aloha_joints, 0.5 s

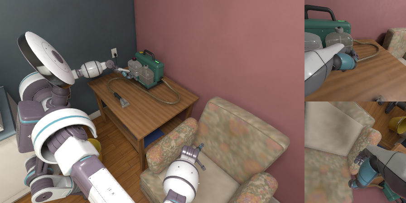R joints 60 83 -52 111 -101 34 37, 702 -467 850, 95 10 -31, -32 40 -86, 70, tips 21 13 153, 30 103 154, 6 104 154. L joints 50 63 -21 90 96 -52 10, 738 431 857, -4 -61 -79, -100 4 1, 0, tips 50 -101 107, 30 -137 151, 7 -50 80. Torso joints 421. Base. Camera 119 -726 1797, 45 57 -68, 79 -62 0
[0.869, 1.094, -0.366, 1.579, 1.671, -0.899, 0.178, 0.00, 0.050, -0.101, 0.107, 0.030, -0.137, 0.151, 0.007, -0.050, 0.080, 1.055, 1.443, -0.907, 1.938, -1.770, 0.588, 0.637, 0.59, 0.021, 0.013, 0.153, 0.030, 0.103, 0.154, 0.006, 0.104, 0.154, 0.421, 0.000, 0.000, 0.000]

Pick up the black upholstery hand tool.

[0.658, 1.038, -0.151, 1.570, 1.779, -0.945, 0.076, 0.00, 0.050, -0.101, 0.107, 0.030, -0.137, 0.151, 0.007, -0.050, 0.081, 1.056, 1.442, -0.906, 1.938, -1.771, 0.589, 0.638, 0.59, 0.021, 0.013, 0.153, 0.030, 0.103, 0.154, 0.006, 0.104, 0.154, 0.420, 0.000, 0.000, 0.000]
